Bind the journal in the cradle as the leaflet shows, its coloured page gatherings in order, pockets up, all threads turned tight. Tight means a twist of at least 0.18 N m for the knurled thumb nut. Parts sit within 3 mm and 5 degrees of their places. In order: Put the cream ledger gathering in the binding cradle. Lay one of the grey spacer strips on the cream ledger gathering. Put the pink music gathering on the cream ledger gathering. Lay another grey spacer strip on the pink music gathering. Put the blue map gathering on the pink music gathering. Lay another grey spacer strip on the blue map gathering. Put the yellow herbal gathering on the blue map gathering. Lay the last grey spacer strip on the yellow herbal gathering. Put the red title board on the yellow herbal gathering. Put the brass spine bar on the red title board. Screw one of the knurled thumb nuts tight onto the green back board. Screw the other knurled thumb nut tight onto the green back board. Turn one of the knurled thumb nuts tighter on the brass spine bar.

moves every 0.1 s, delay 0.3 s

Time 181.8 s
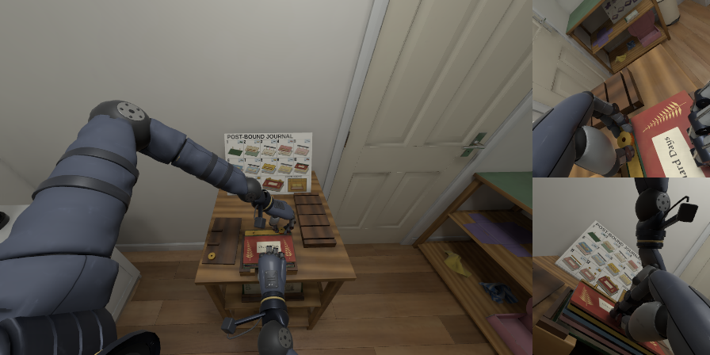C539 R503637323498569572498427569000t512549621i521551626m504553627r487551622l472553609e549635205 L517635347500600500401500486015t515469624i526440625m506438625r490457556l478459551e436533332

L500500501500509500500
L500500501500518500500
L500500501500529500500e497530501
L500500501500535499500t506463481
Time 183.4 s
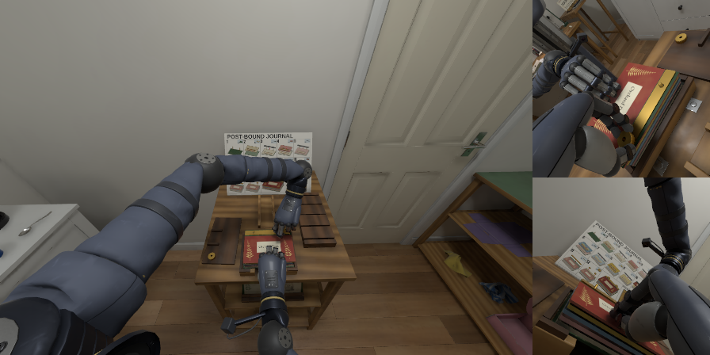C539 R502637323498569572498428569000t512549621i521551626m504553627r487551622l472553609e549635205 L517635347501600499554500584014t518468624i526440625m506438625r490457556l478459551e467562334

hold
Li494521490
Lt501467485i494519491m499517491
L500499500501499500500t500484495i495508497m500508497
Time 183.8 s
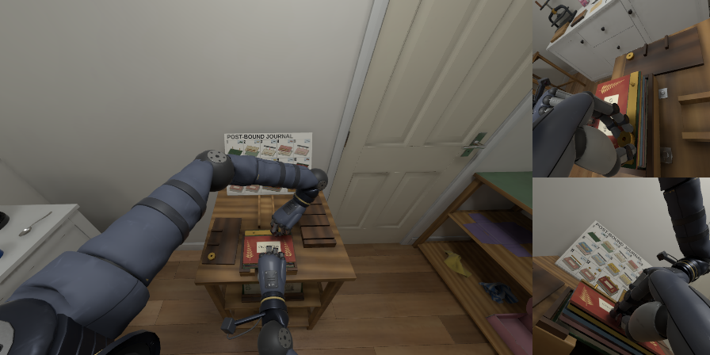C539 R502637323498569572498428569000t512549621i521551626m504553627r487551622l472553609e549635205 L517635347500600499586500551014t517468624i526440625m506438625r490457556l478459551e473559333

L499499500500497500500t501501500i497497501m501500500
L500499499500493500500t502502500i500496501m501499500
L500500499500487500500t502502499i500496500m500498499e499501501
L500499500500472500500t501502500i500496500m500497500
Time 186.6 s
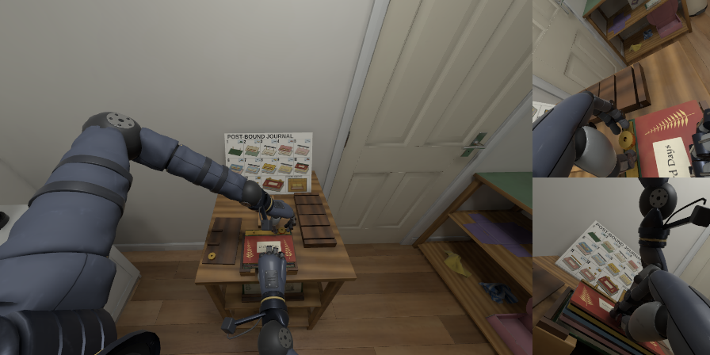C539 R503637323498569572498427569000t512549621i521551626m504553627r487551622l472553609e549635205 L517633347500600500406500466030t515476624i524431625m506431625r490460566l479460559e431538332

L499500500500491500500
L500500501500490500500
L501500500500491500500
L501501500500481501500
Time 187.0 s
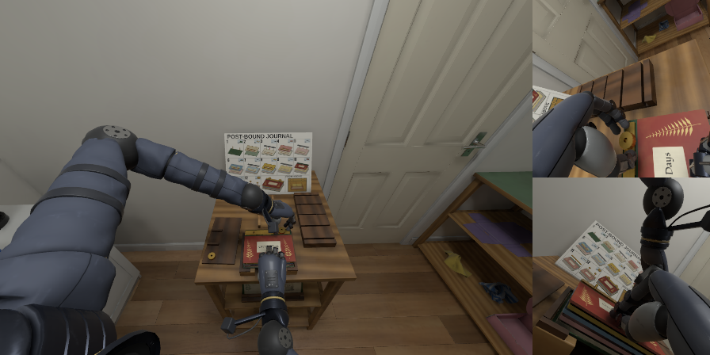C539 R503637323498569572498427569000t512549621i521551626m504553627r487551622l472553609e549635205 L517633347500600500412500453030t515476624i524431625m506431625r490460566l479460559e426544332

L500501500500462501500e509523505
L500500500500449500500e525520508
L501500501501444500500
L502500500501443500500e545517509
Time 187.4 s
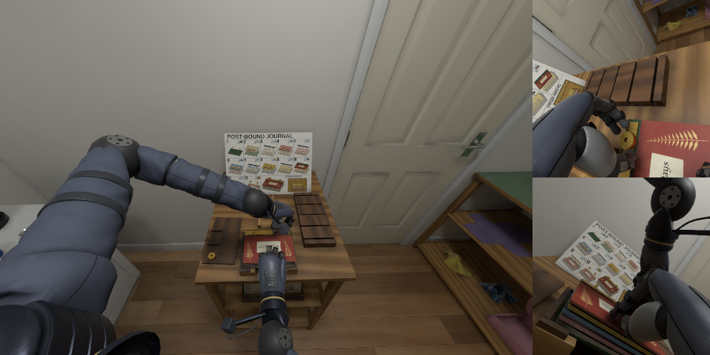C539 R503637323498569572498427569000t512549621i521551626m504553627r487551622l472553609e549636205 L517634347499600500427499431030t515476624i524431625m506431625r490460566l479460559e426549332

L501500500500443500500e550512506
L500501500500442501500e549511503
L501501500500442501500
L501503499499443501500e544510497
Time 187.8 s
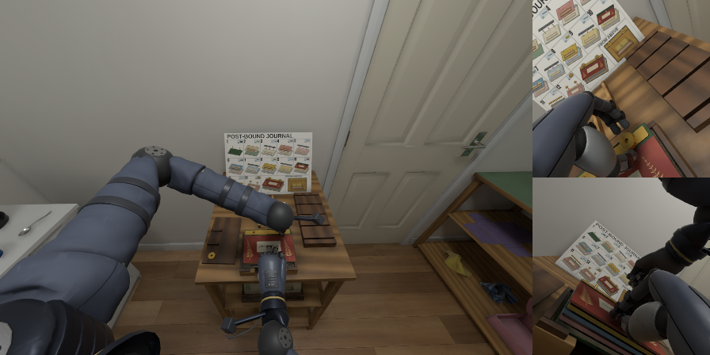C539 R502637323498569573498427569000t512549621i521551626m504553627r487551622l472553609e549635205 L517633347501600500503500400030t515476624i524431625m506431625r490460566l479460559e439558335

L500504500499443501500e540497497
Re501501501 L501502501500454501500e528498496
L501500500500477500500
L500500500499494500500
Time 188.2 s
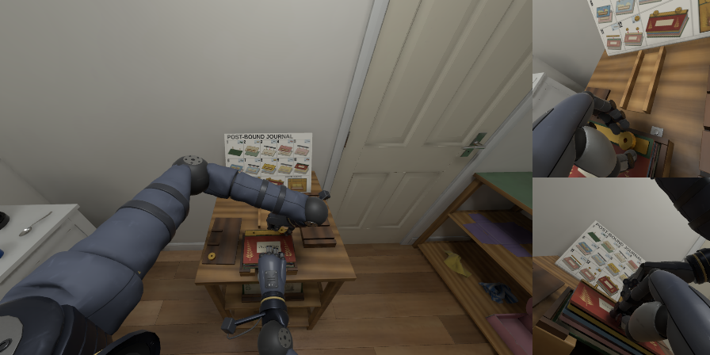C539 R502637323498569572498428569000t512548621i521551626m504553627r487551622l472553609e549635205 L517634347500600500579500438030t515476624i524431625m506431625r490460566l479460559e459564335

hold
L500500500500500500500
hold
hold
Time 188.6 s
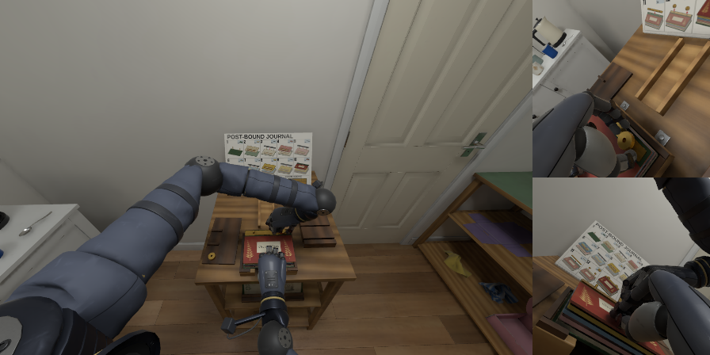C539 R503637323498569572498428569000t512549621i521551626m504553627r487551622l472553609e549635205 L517635347500600500594500466030t515476624i524431625m506431625r490460566l479460559e466564334

L500500501500502500500t500497500i500504500m501504500
L500500501500503500500
L500500500500503500500t500497500i500504500m500504500
L500500500500505500500t499497500i500504500m500504500
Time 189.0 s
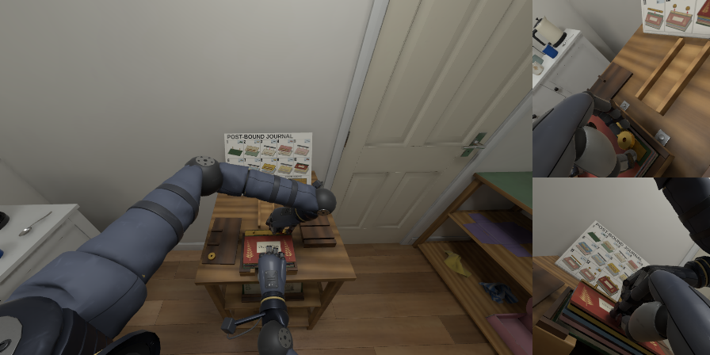C539 R502637323498569572498427569000t512549621i521551626m504553627r487551622l472553609e549635205 L517635347500600500594500466030t515476624i524431625m506431625r490460566l479460559e466564334

L500500500500513500500i500504500m500504500
L500501500500524500500t500497500i500504500m500501500
L500501501500538500500t500501500i500501500e485485503
Re500500500 L501500501500550500500t501485496i499507498m499507497r500500498l500500499
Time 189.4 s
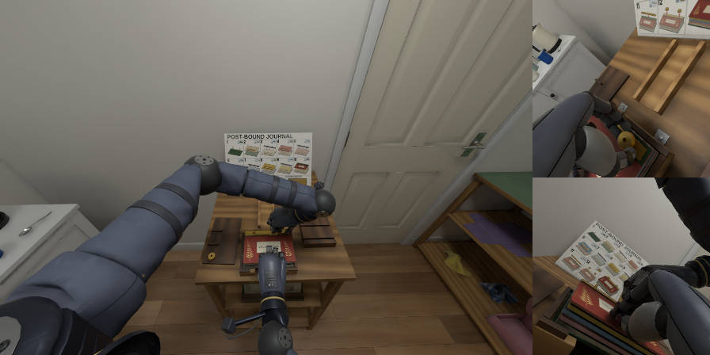C539 R502637323498569572498427569000t512549621i521551626m504553627r487551622l472553609e549635205 L517634347500600500591500459021t515472624i524436625m506436625r490460566l479460559e466563334

L500500500500555500500t503470489i497514495m499514494r500500497l500500497e468479504
L499500499500556500500t504461482i497519492m499519491
Ri499494498m501494498r500496500l500496500 L499500500499556500500r500500497e455480499
Ri499496498m500495498r500500499l501500500 L498500500499556500500t501463482i497520492m500520491r500500497l501499498
